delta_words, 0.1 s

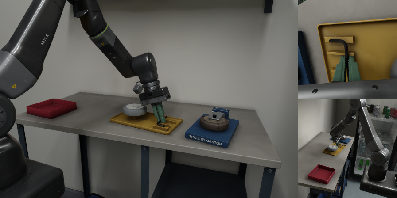R 54 301 763, 30 94 -16, -83 34 44, 5. Base. Camera 324, 0 27 96, 100 -2 0

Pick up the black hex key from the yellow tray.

R down 1 tipaway 0 close 5 B500500500
